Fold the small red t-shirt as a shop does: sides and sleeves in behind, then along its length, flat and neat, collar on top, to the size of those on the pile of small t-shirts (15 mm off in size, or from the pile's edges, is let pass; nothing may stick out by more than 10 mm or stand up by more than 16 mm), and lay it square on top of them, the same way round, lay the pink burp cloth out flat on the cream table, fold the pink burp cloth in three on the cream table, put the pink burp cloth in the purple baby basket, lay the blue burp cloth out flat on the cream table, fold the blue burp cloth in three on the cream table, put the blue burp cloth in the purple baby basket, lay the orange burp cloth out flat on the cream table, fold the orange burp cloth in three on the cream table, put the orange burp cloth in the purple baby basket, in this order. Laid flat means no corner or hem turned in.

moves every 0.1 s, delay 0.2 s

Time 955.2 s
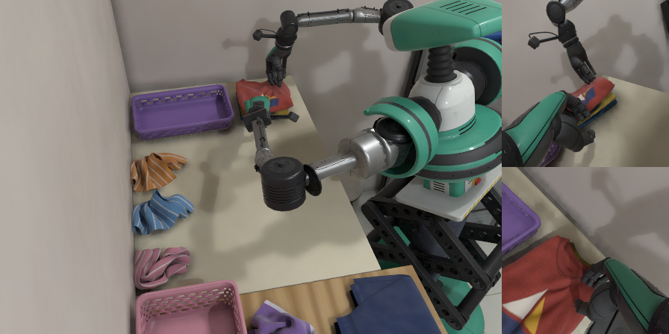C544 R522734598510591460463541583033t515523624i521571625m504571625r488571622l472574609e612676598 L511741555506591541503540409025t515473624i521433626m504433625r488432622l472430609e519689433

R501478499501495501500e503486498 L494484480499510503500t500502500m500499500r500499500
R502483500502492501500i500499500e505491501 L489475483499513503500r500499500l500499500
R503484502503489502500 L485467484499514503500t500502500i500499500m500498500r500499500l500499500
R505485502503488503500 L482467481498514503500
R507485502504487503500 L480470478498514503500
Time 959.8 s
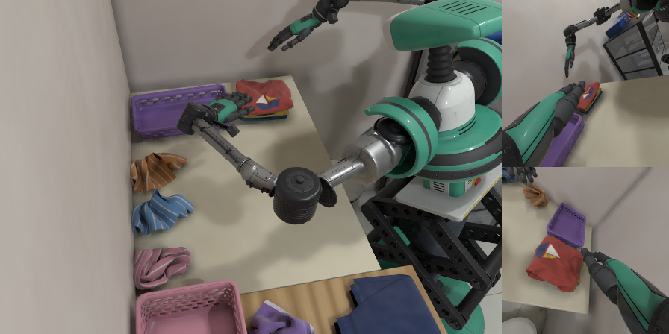C544 R540709601500600500400500506026t559601575i526639602m504646609r483640603l461618590e648671616 L488717513517594530456534417030t555396575i527356597m504347602r483355597l460377585e526687423

R508499497500499496500t498500501i500500499r500504496 L505501509501497500500
R515499495500497492500i500499500m500502498 L510502518502494500500
R519499494500497490500i500503496 L513503522503493500500
R519499494500497489500 L514503524503493499500
R517499494500497488500t500501499 L514505525503492499500
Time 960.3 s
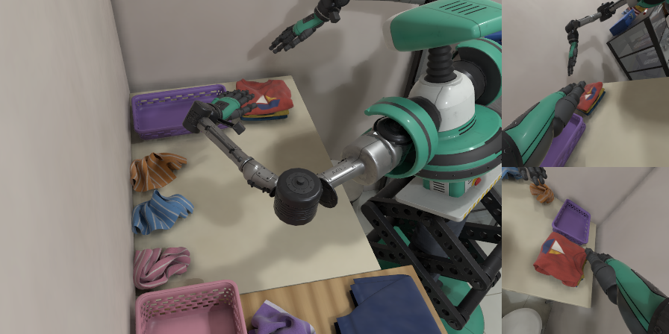C544 R545709600508600501400507503028t555604575i526639602m504653602r482645597l460622585e648670616 L491717518515593532460536415030t555396575i527356597m504347602r483355597l460377585e526688422

R516499494500496486500 L515506527504491499500
R515500494500496485500i500499500 L517508528504490499500
R513500494501496485500t501500500i500503496 L519510529504489499500
R511500494501496485500 L520511529504489499500
R509500495500496484500t499500500 L521512529504489500500
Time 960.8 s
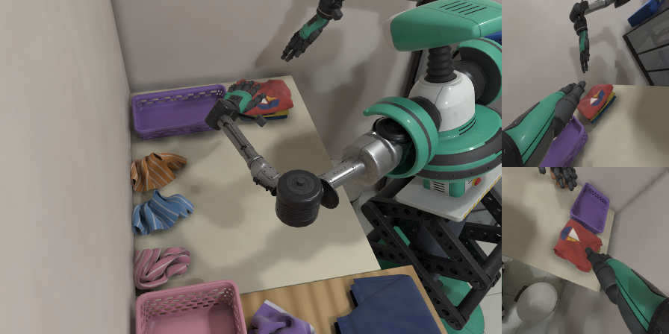C544 R554709597531595502405531498027t556604574i526639602m504653602r483645598l460622585e646668614 L498721533511591540475541412030t555396575i527356597m504347602r483355597l460377585e527688422

R506501495500495483500t497501500e477492490 L521514529504490500500
R503501496500495483500i501503496 L522515529504490500500
R502501497501496484500t499500500i500499500 L522516527503491500500
R501502497500496485500i501503496 L521517525502492500500
R500502498500496487500 L518516521502493500500
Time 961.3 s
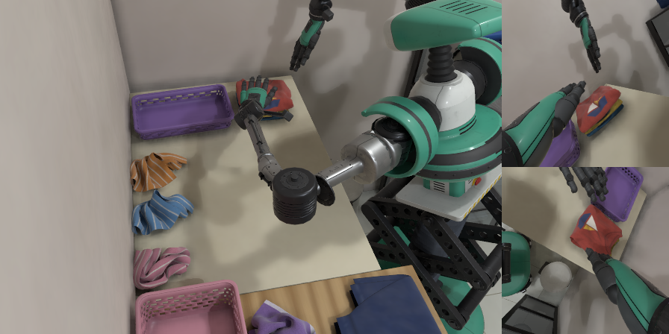C544 R559709595557582507419558492027t554605574i526641600m504653602r483645598l460622585e635664610 L509728549503589546493546412030t555396575i527356597m504347602r483355597l460377585e525689424

R499503499501497490500t501500500 L515514516502494500500
R498505499501498491500 L514513514502495500500
R495512499501498491500i500499500 L515513514502495500500
R493521499502497491500i500503497 L514514514502495501500
R490528500502497491500 L513515514502495501500
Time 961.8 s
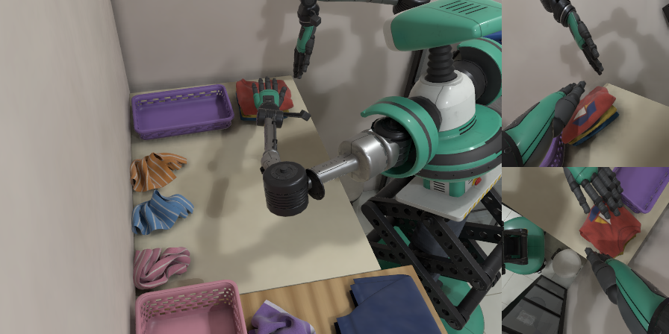C544 R559710595573568511433573489028t556604574i527641600m504653602r483645598l460622585e624665604 L517736559498587549503549413030t555396575i527356597m504347602r483355597l460377585e521690431

R488531500502497491500 L513514514502495500500
R492523499501498493500i500500499 L509510510502496500500
R497510499i500500499 L504504504
Ri500500499
Ri500503496
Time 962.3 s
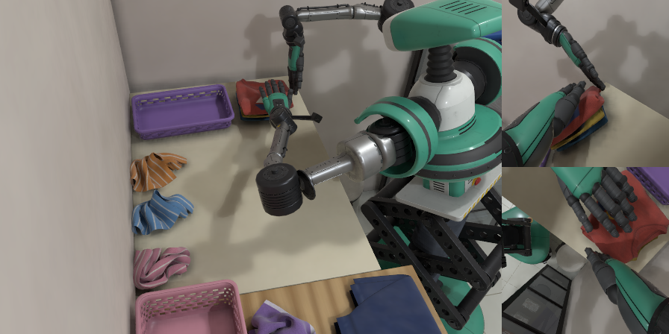C544 R554723595581556517445583488028t556604574i526641600m504653602r483645598l460622585e612673597 L523743565494586551509552415030t555396575i527356597m504347602r483355597l460377585e518698437

hold
L500500500
R499500500 L500502501
L501505501
R499500500 L501508502
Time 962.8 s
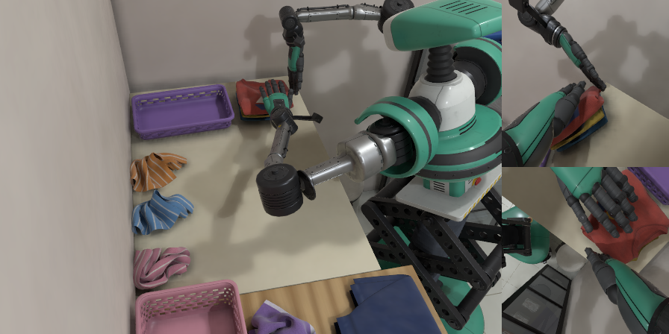C544 R555723595581556517445583488028t556604574i526640601m504653602r483645598l460622585e612673597 L523743565494585552509552415030t555396575i527356597m504347602r483355597l460377585e518698437

R498500500 L500509502
R498500499 L500510502
R498500499 L500512501
L501512501
R499500500 L500512501
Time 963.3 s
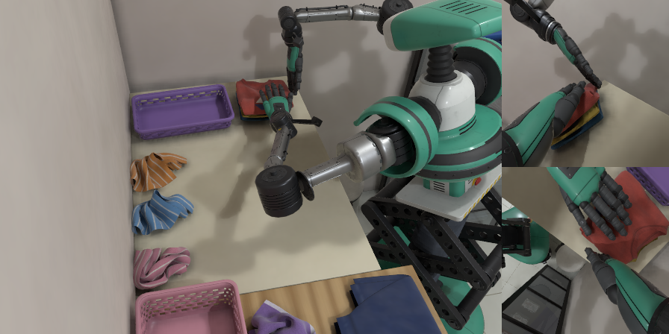C544 R554723595581556517445583488028t556604574i526640601m504653602r483645598l460622585e611673596 L523748566494585552509552415030t555396575i527356597m504347602r483355597l460377585e518700439

R498500500 L500511500
R498500499 L500511500e499503502
R499500499e498497498 L500510500
R499500499 L500509500
L500506500
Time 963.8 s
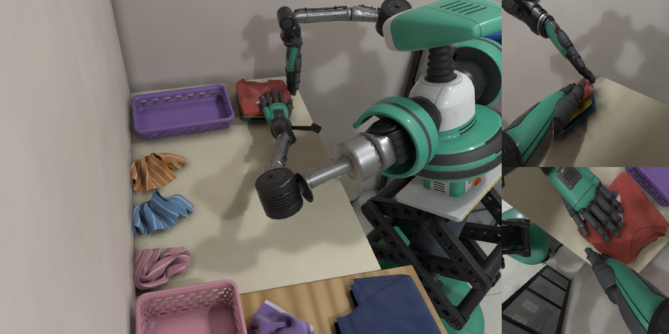C544 R553723595581556517445583488028t556604574i526640601m504653602r483645598l460622585e610674595 L523754567494585552509552415030t555396575i527356597m504347602r483355597l460377585e518704440

Li499501501
hold
Lm501500500r499501501
Lt501500500
L500502499499499500500i500501501l499501501
hold
Li500502501m500501501
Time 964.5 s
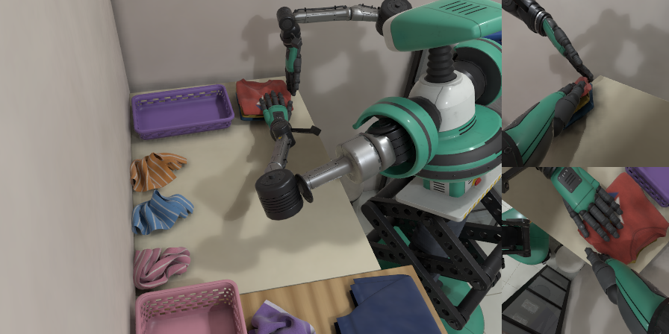C544 R553723594581556517445583488028t556604574i526640601m504653602r483645598l460622585e609673595 L523756567494585552509552415030t555396574i527356596m504346601r482355597l460377585e518705440

Li500502502
hold
hold
Lt500501501l501501500
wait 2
Lt500500501
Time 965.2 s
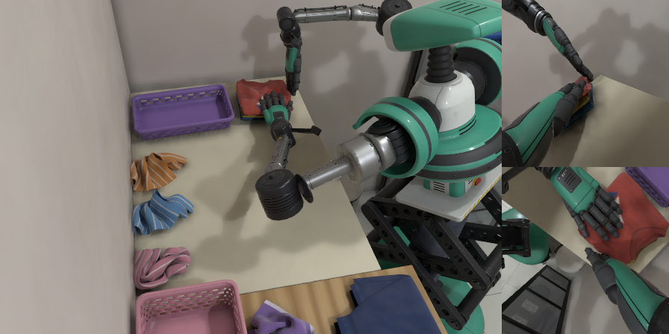C544 R553723594581556517445583488028t556604574i526640601m504653602r483645598l460622585e609673595 L523756567493585552510552415029t556396574i527357597m504347602r482355597l460378585e518705440

Li499501501l500501502
hold
Ll500500501
hold
hold
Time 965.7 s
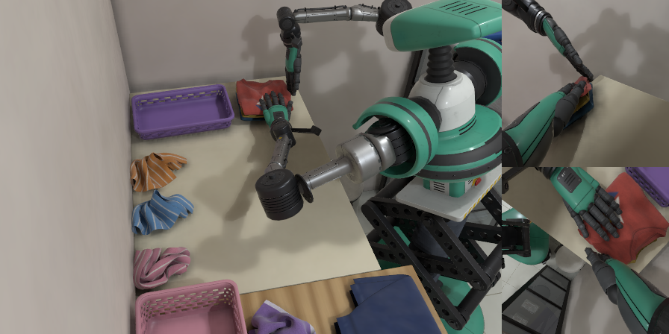C544 R553723594581556517445583488028t556604574i526640601m504653602r483645598l460622585e609673595 L523756567493585552510552415029t556396574i526357597m504347602r482355597l460378586e518705440

hold
Lt499500501i500500501r500501501
L500502500
Lt500500501i500501502
Lt499500501
Ll500500499
R502498501 L500497500t497499500i500501501
R507495502500500501500 L500488500
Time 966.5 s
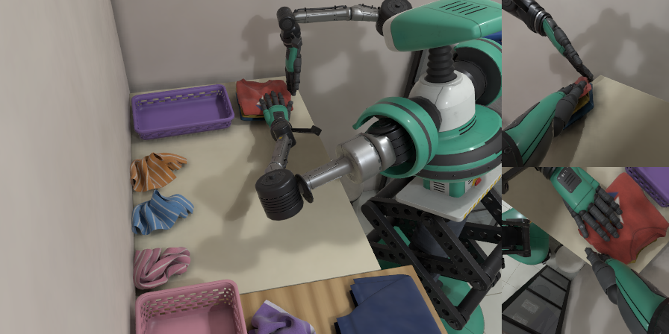C544 R553723594581556517445583488028t556604574i526640601m504653602r483645598l460622585e609673595 L523756567493585552510552415030t556396575i526356597m504347602r482356598l460377586e518705440

R511489503500500503500 L500479500t501501500r501500500
R511481502499500504500 L501474499t501501500r500499499l500500501
R508475501499500505500 L501473498i500500499
R506471501499500505500 L500475498499500500500t501500500
R507472501498500507500 L499476495498500499500
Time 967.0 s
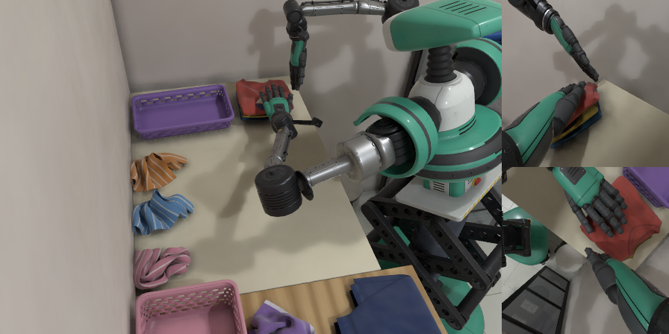C544 R556718595578560516442580488028t556604574i526640601m504653602r483645598l460622585e615670599 L523747566493586551510552415029t555397575i526357598m504347602r483355597l460377585e517701439

R508476501498500510500e524486512 L499476490497500499500
R509480500498500512500e527488514 L499476483497501500500
R509482499497501513500 L498477477497501500500
R509484497497501514500 L497478472497500500500
R508487496498500513500 L497482468
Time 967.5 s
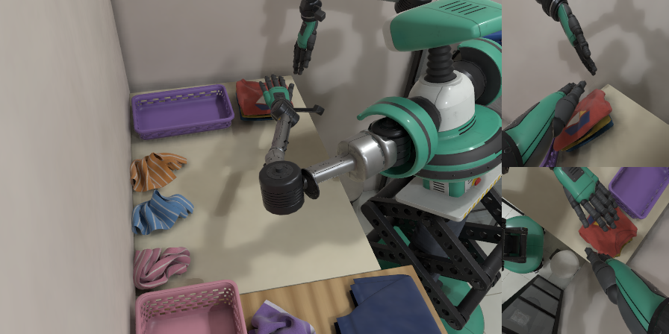C544 R560705596567573514429568485028t556604574i526640601m504653602r483645598l460622585e625663604 L523734561494588548510548413029t556396575i526357597m504347602r482355597l460377586e519693434

R507489496498500512500 L496485467498500499500
R507491496497501511500 L496488467497500499500
R507494496498501510500 L496491467
R506496496498500509500 L496493468498500500500
R504497496498500507500e515500504 L497495474498500500500e522501481
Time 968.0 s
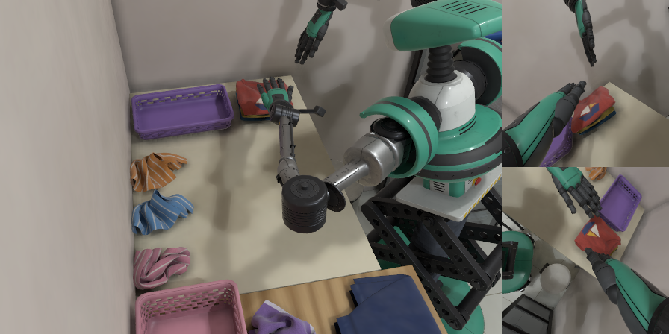C544 R563700593548587510415550482028t556604574i526640601m504653602r483645598l460622585e639663611 L521726544494590544510544411029t556396575i526357597m504347602r482355597l460377586e530689418

L499498486
hold
hold
hold
hold
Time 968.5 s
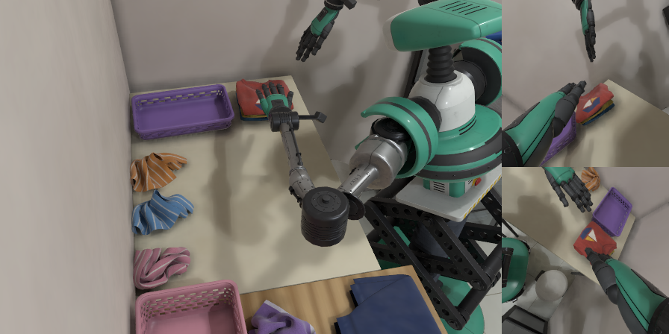C544 R564699592541591508411542481028t556604574i526640601m504653602r483645598l460622585e646663613 L520724535494590542510543410029t556396575i526357597m504347602r482355597l460377586e539688410

hold
B500500504
B499501513
B498501523
B496501532
L500499499 B496502542
